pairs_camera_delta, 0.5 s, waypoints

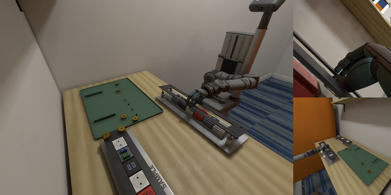R 199 34 621, -68 73 -5, -49 -50 -71, 6, tips 14 30 104, 18 48 104, 4 50 104. Base. Camera 453, -3 -83 -55

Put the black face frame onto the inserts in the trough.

position x=+1 y=+4 z=+4 rotation rx=-1.3 ry=-0.8 rz=+1.4 grip=-6 thumb thumb_x=+2 thumb_y=+22 thumb_z=-10 index index_x=-1 index_y=-10 index_z=-4 middle middle_x=+0 middle_y=-11 middle_z=-6 | base forward=+0 left=+0 turn_left=+0.0
